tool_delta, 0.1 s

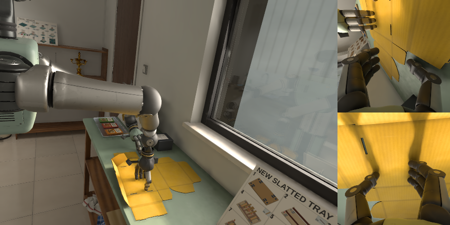R -25 649 857, 0 100 1, -41 -1 91, 67, tips 0 -43 145, 23 40 147, 0 42 147, -23 41 146. L -66 623 1106, 49 54 -68, -15 82 55, 62, tips 0 39 145, 23 -41 147, 0 -41 147, -23 -41 147. Base. Camera 669, 5 31 95, 99 -15 0

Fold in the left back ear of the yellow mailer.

R503499517501500499485t500502500i500513501m500498501r500500500 L500502502500500500505t500505501i500500500m500500500r500500500 B500500500
